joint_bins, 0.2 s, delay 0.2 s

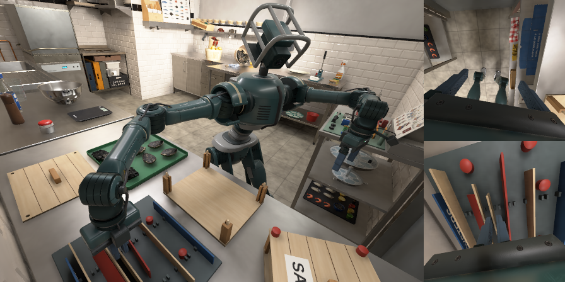R joints 75 91 -79 58 -87 86 132, 305 -721 49, 1 0 -100, -26 97 0, 11. L joints 99 19 -86 89 -82 97 -109, 463 36 153, 0 0 -100, 0 -100 0, 110. Torso joints 378. Base. Camera 636 -716 543, -69 52 -51, 56 82 8

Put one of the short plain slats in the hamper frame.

126 128 127 128 130 126 128 25 128 128 128 128 128 128 128 255 128 128 128 128
